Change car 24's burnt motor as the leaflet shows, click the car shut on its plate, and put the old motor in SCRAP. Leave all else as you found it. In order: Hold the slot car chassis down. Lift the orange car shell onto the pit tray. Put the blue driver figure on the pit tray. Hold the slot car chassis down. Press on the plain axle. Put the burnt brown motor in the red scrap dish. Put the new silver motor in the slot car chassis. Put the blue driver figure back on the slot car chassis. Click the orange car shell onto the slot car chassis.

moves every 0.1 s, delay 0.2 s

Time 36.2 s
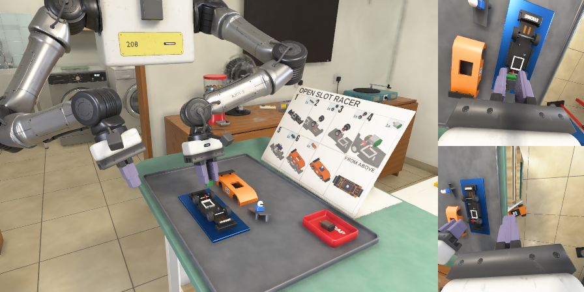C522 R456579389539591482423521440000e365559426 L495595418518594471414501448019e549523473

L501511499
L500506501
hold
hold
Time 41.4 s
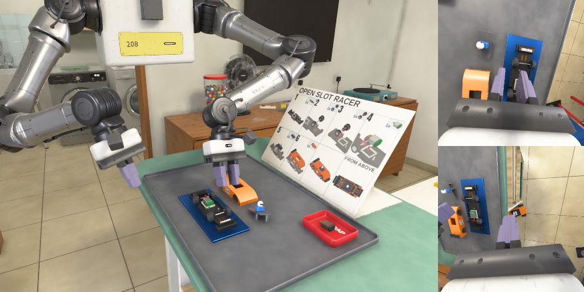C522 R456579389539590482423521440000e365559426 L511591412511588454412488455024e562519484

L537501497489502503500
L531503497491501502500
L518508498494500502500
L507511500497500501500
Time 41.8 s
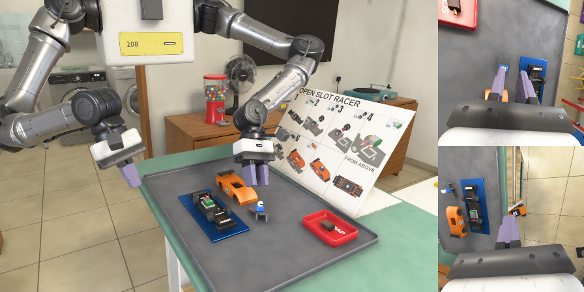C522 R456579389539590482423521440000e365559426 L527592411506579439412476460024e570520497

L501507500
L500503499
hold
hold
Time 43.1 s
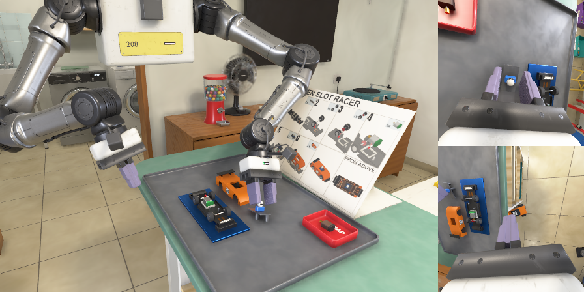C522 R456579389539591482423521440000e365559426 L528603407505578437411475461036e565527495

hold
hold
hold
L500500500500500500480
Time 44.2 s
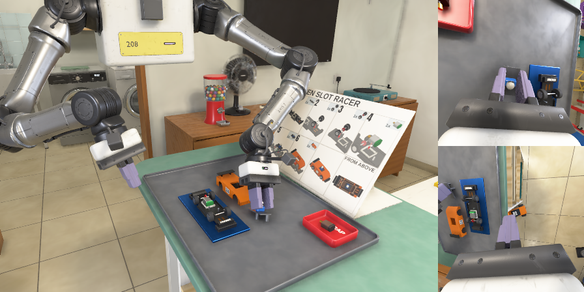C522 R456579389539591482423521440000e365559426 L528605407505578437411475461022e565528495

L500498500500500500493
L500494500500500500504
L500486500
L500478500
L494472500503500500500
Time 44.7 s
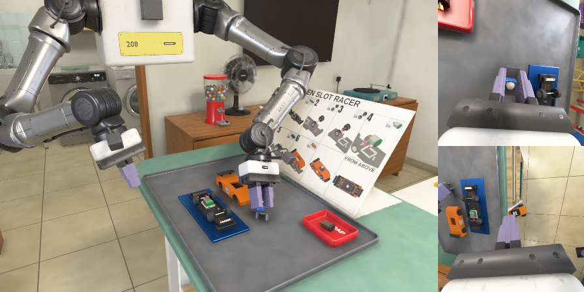C522 R456579389539591482423521440000e365559426 L528603407505578437411475461021e566526495

L482470501506500499500
L470477502510499497500
L462489504513498495500
L458497505515498495500
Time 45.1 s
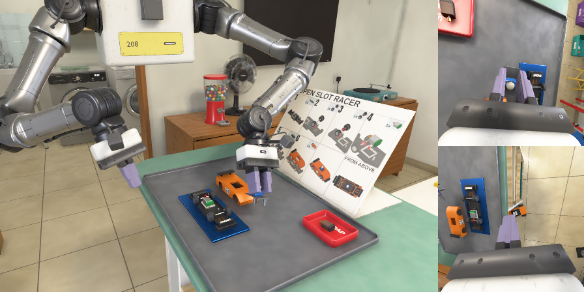C522 R456579389539590482423521440000e365559426 L523591407506581442411478460021e566518490

L457501505515498495500
L461504505514498496500e469498467
L468510504511499497500
L480513503507499498500
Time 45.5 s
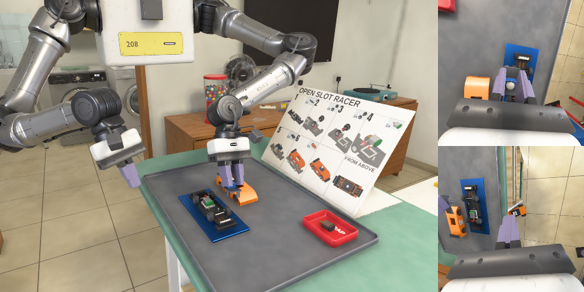C522 R456579389539591482423521440000e365559426 L505590409514591461412494454021e554517475

L491514502
L498511501501500499500
L500506500
hold
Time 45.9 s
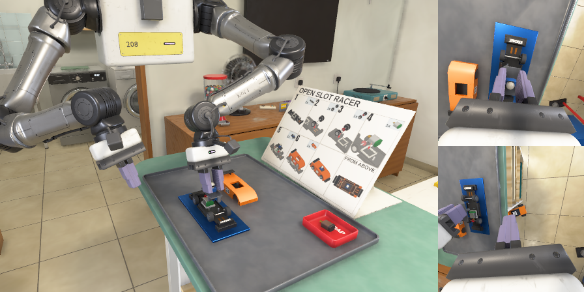C522 R456579389539591482423521440000e365559426 L497595410517594470412500452021e548520471

hold
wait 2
L500501499
L499503498
L499504498
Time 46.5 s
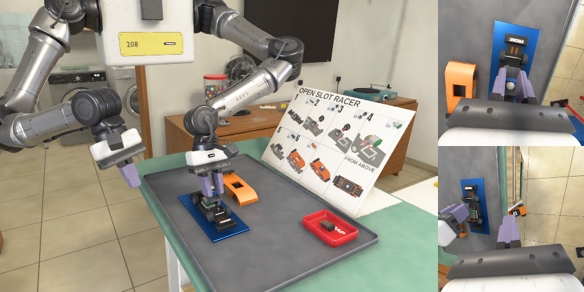C522 R456579389539591482423521440000e365559426 L497596410517594470412501452021e548520470

L500503499
L500503500
L500504500
L500505500
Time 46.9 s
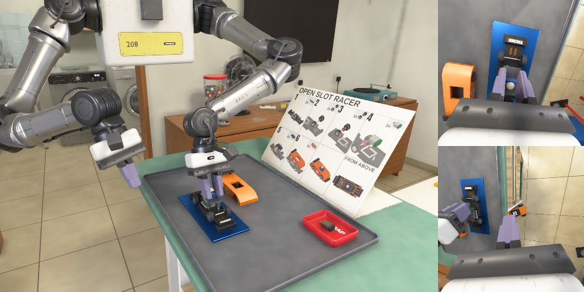C522 R456579389539591482423521440000e365559426 L497598409517594470412501453021e547521470

L500505500
L500505500
L500504500
L500503500
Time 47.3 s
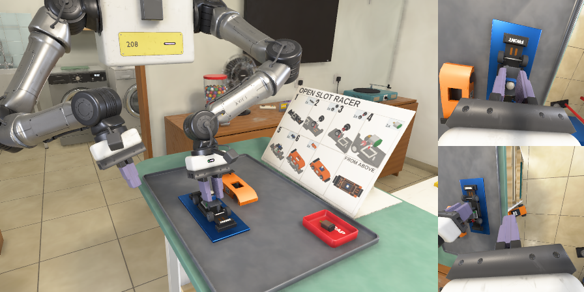C522 R456579389539591482423521440000e365559426 L497600409517594470412501452021e546522470

L500502500
hold
hold
hold
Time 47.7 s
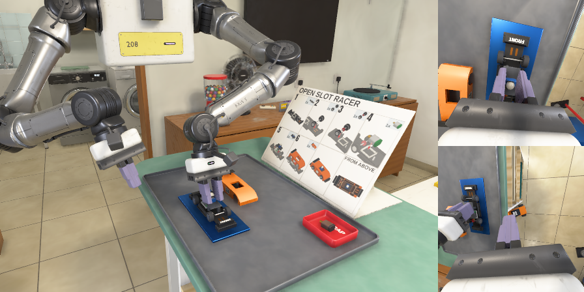C522 R456579389539591482423521440000e365559426 L497601409517594470412501452021e546523470

L500500500500500501540
L500500500500500501540
L500500500500500500540
L500500500500500500540
L500500500500500500540
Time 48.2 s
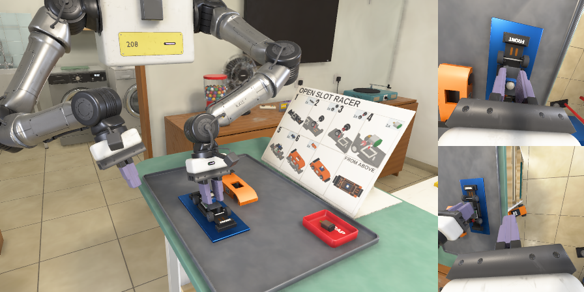C522 R456579389539591482423521440000e365559426 L497601409516594470412500452029e546523471

L501500500500500500538
hold
L500500500
hold
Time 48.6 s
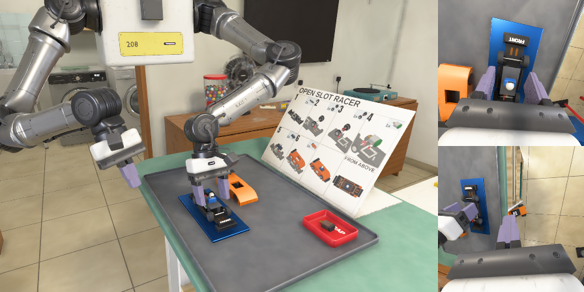C522 R456579389539591482423521440000e365559426 L497601409516594470412500453065e546523471

hold
L500497500
L500492500
L502485503
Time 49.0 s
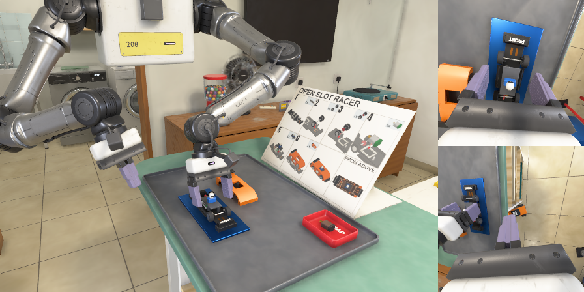C522 R456579389539591482423521440000e365559426 L497601409516594470412500453076e546523471

L506479509499500499500
L513480518
L521489529498500499500
L526497537497500499500
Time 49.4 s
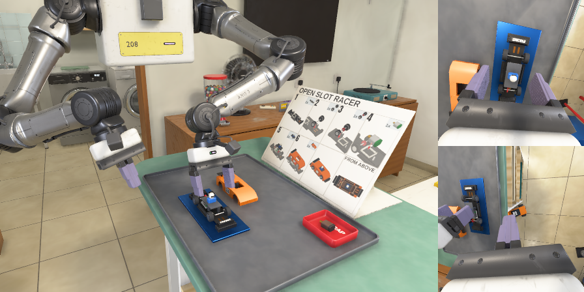C522 R456579389539590482423521440000e365559426 L500593413517593469412500453076e552518473

L527500540497500499500
L524502537498500498500
L520504531498500498500
L515508522
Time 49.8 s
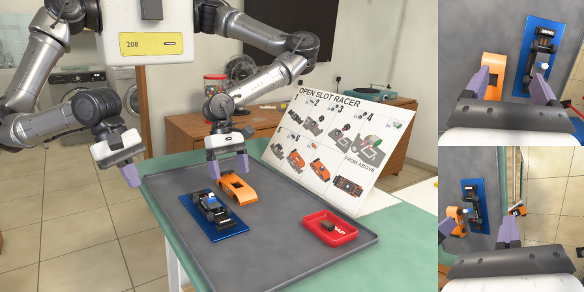C522 R456579389539590482423521440000e365559426 L511592430519592465412500453076e565517487

L508512511499500500500
L503511503
L500506500
hold
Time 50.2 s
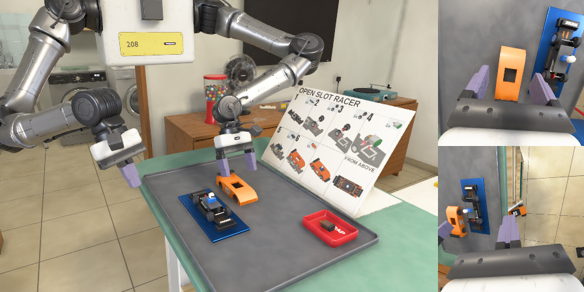C522 R456579389539591482423521440000e365559426 L515596436520591463412500453076e568519493

hold
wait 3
L499506499
L499513499
L499519500
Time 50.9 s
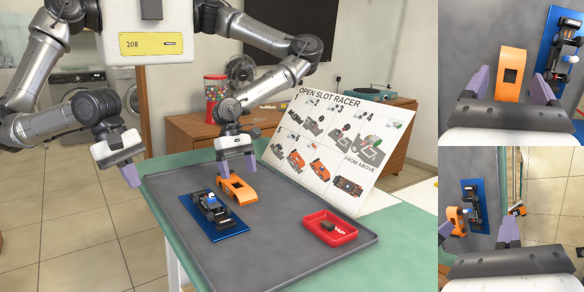C522 R456579389539591482423521440000e365559426 L515597436520591463412500453076e567519493

L500522500
L500520500
L500515500
L500510501
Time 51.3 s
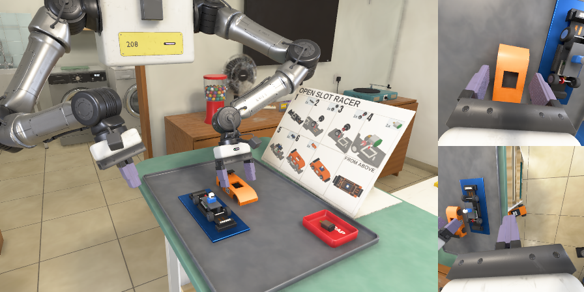C522 R456579389539591482423521440000e365559426 L515605436520591463412500453076e565524493

L500505500e498501498
L500502500e499499498
Le500499499
hold
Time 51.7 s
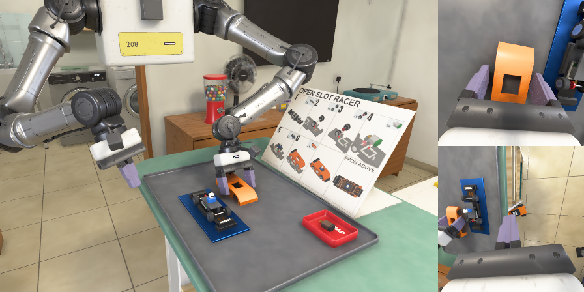C522 R456579389539591482423521440000e365559426 L515609436520591463412500453076e564526492

hold
L500499500499499500460
L500499500499499500460
L500500500500500500460
hold
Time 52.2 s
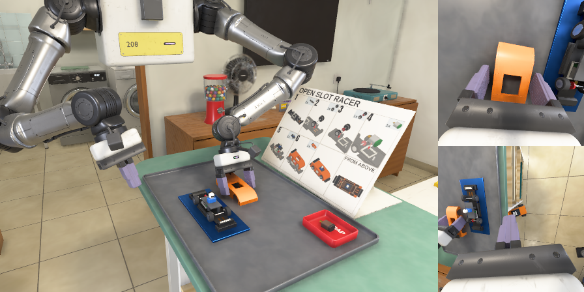C522 R456579389539591482423521440000e365559426 L515609436520591463412500452076e564526492

hold
hold
hold
hold
L500500500500500500460
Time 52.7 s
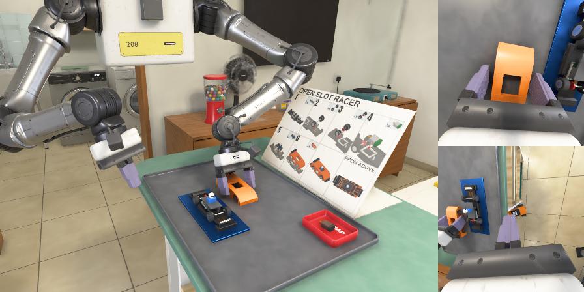C522 R456579389539591482423521440000e365559426 L515609436520591463412500452071e564526492

L500500500500500500460
L500500500500500500490
L500500500500500500490
L500500500500500500490
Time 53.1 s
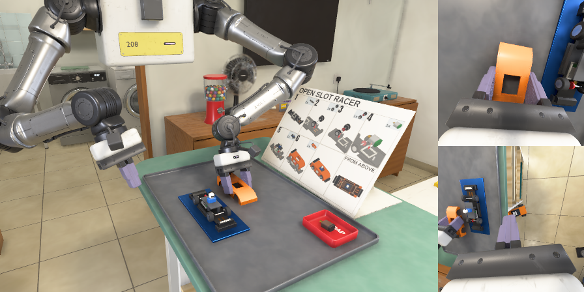C522 R456579389539591482423521440000e365559426 L515609436520591463412500452053e564526492

L500496500500500500490
L500491500
L500482500
L500473499
L495467493
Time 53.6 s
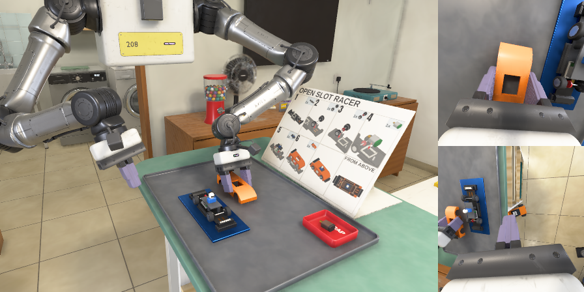C522 R456579389539591482423521440000e365559426 L515606436520591463412500452052e565523492

L490466485
L483475475
L478486467
L476494464
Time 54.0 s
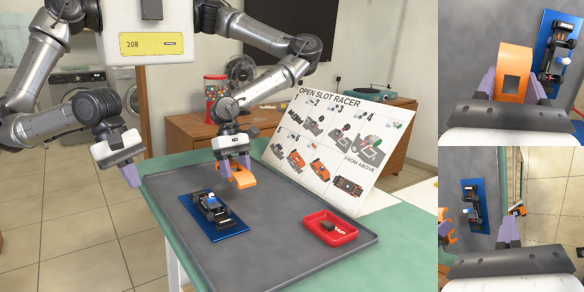C522 R456579389539590482423521440000e365559426 L512592431520591463412500452052e565517487

L476499464500501500500
L479501468
L482503474
L488507484500500500500
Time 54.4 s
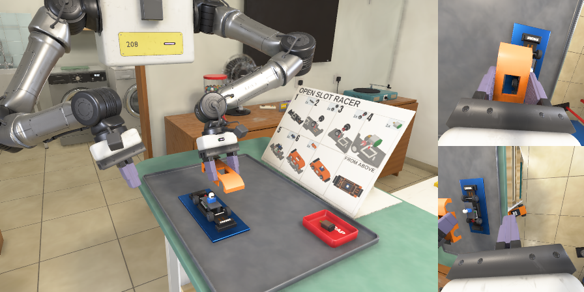C522 R456579389538591482423521440000e365559426 L502590416520591463412500453052e554517475

L495510493
L499507498
hold
L500500500
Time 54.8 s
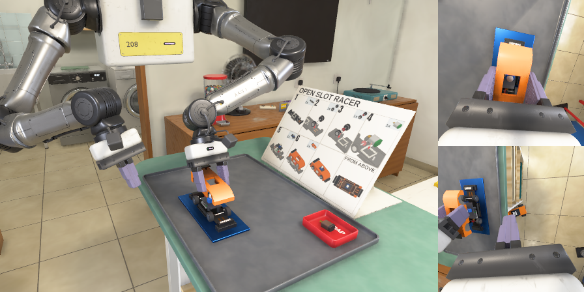C522 R456579389539591482423521440000e365559426 L498593409520591463412500453052e549520471

hold
hold
L500503500
L499507499499500499500
L499511499
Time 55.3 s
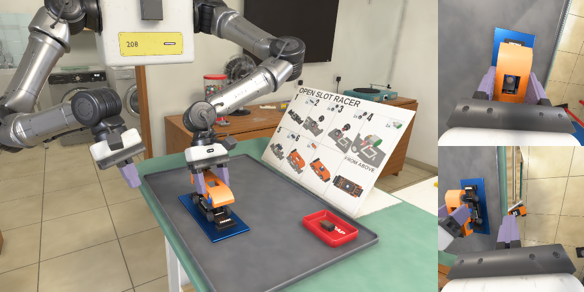C522 R456579389539591482423521440000e365559426 L498593409520591463412500453052e549520471

L499513500
L500513500
L500511500
L500508500
